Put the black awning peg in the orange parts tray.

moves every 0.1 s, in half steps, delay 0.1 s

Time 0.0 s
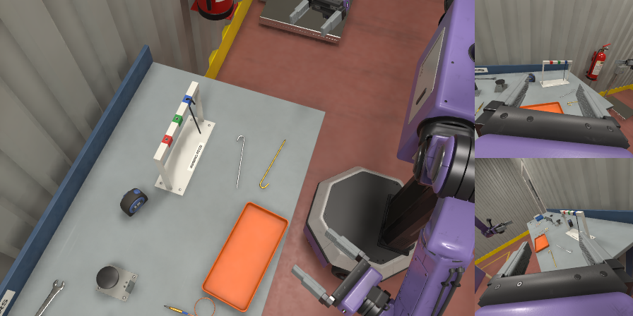C563 R549706455435507425428524565094e657676530 L538701302429507570570505571094e584628311

hold
L498500499
L493502502
L480504505501500498500
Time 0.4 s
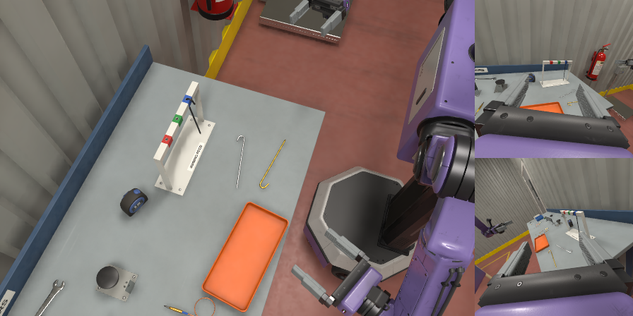C563 R549706455435507425428524565094e657676530 L538701302429507570570505571094e584628311

L466506511501498496500e495500503
L447510516502498492500e494500505
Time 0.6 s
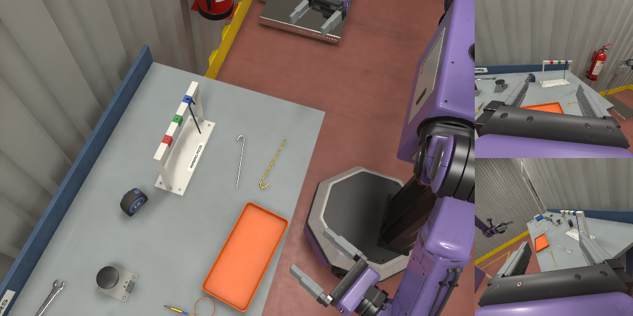C563 R549706455435507425428524565094e657676530 L537701302429507570570505571094e584628311

L433514522503498490500e492500506
L418518530501496488500e487502509
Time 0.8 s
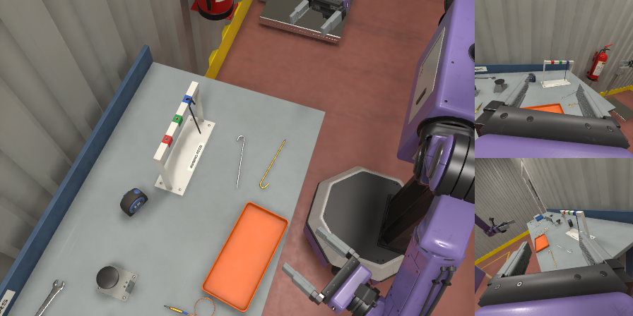C563 R549706455435507425428524565094e657676530 L533702304429508570570503571094e584628311

L405522541500496485500e484500512
L395526553499496483500e483500514
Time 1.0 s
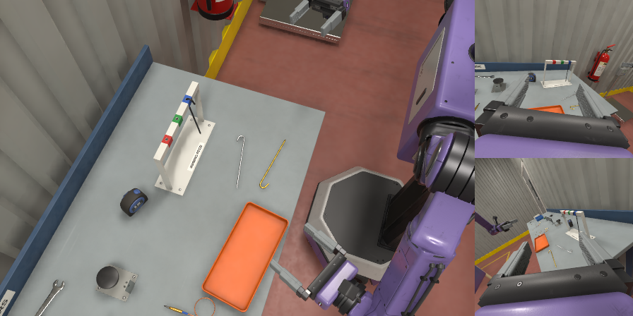C563 R549706455435507425428524565094e657676530 L526703306429510569570501572094e583628312

L387530567497496480500e481500515
L380534582496496478500e480502519
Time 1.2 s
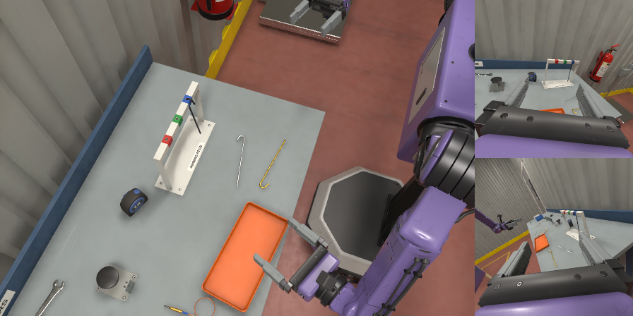C563 R549706455435507425428524565094e657676530 L518705310429513569569497572094e581628312

L380538596493496475500e477502520
L383540609491496472500e479500523
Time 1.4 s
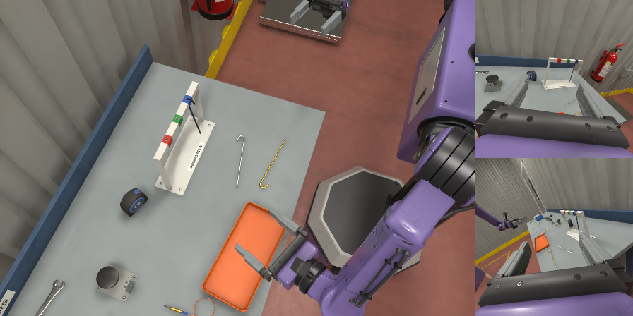C563 R549706455435507425428524565094e657676530 L508708317429518568568494573094e580628313

L389540624488496471500e479500523
L398540635484496470500e478500525
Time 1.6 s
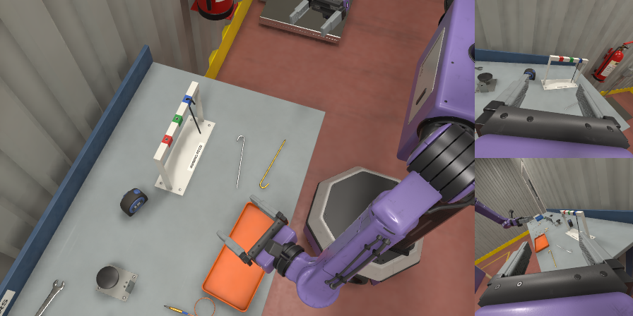C563 R548706455435507425428524565094e657676530 L499711325430524567567491573094e578629315

L412538645480496469500e480500527
L424532653477496470500e481500528
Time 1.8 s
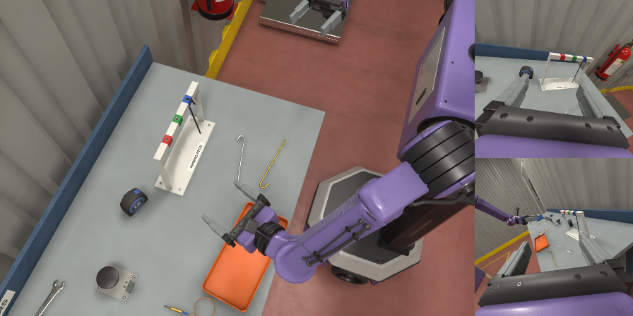C563 R548706455435507425428524565094e657676530 L491714336432532566566488574094e576629316

L439526657474496474500e481500528
L455520660474494476500e484500527
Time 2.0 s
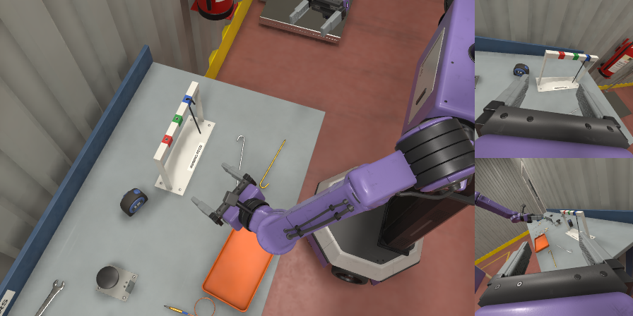C563 R548706455435507425428524565094e657676530 L485717348434542563564487576094e574629318

L472514652474492476500e484500525
L486510642474488474500e485502523
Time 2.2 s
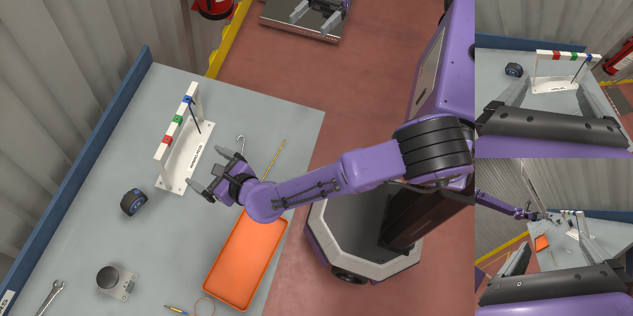C563 R548706455435507425428524565094e657676530 L481719360436550559562489577094e573629321

L498502629476486474500e486502521
L508494617477484479500e487502517
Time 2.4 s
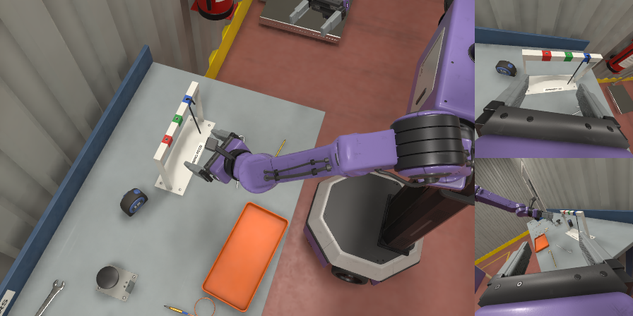C563 R548706455435507425428524565094e657676530 L480720371439558553559490580094e571629322

L513484604480482482500e487502515
L519478593481480486500e490502514
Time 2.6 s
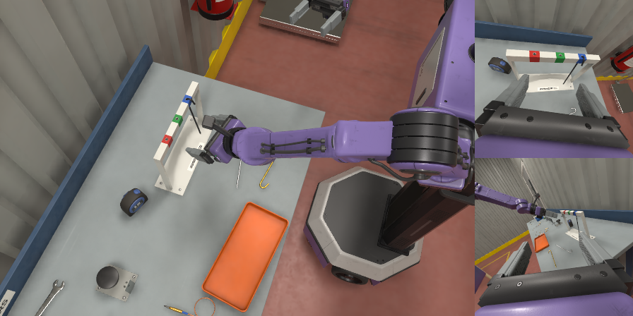C563 R548706455435507425428524565094e657676530 L480719380440565546555491583094e570630324

L524472582484480489500e490502512
L527468572486482492500e491504510
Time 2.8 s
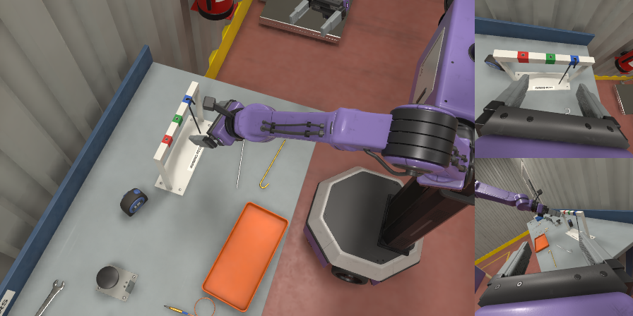C563 R548706455435507425428524565094e657676530 L482717389440571538549494587094e569630326

L528466562487482494500e493502508
L529466552489484495500e494502507
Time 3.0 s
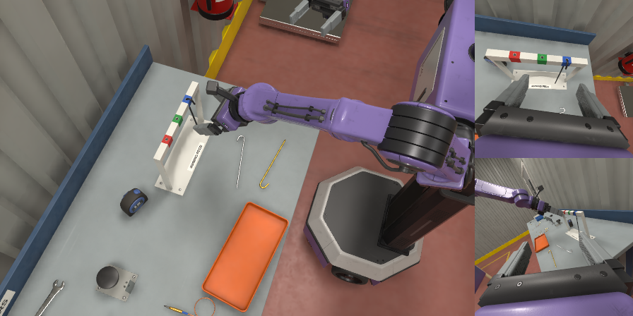C563 R549706455435507425428524565094e657676530 L484715393440572534546496589094e569630326

L527468543493484496500e494502507
L523470534495486496500e496502505
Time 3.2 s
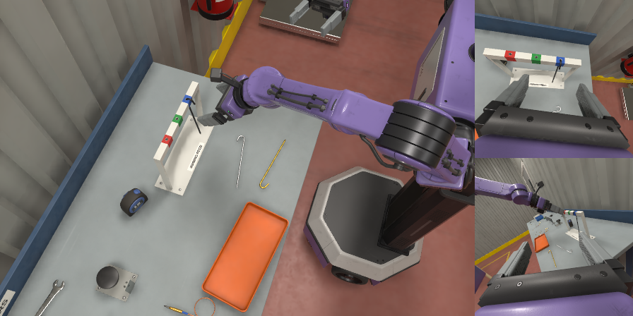C563 R549706455435507425428524565094e657676530 L486713397439574529541498591094e568630327

L519476526496490499500e497502503
L514482517496492499500e498502501
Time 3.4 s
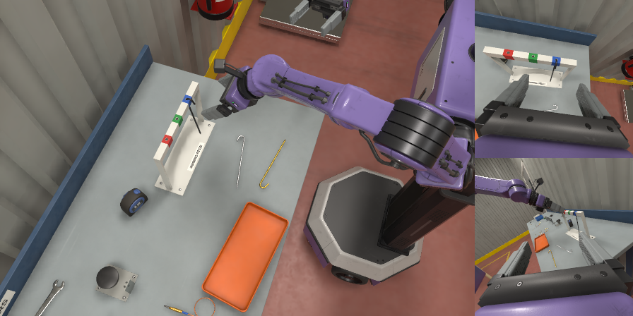C563 R549706455435507425428524565094e657676530 L488710400439575526538499593094e568630327

L509488511
hold
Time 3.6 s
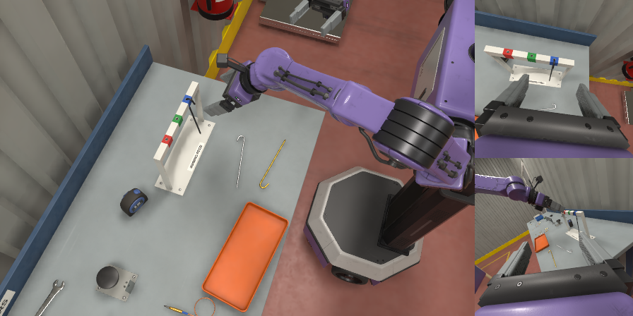C563 R549706455435507425428524565094e657676530 L489709401439575524536500593094e568630328

hold
hold
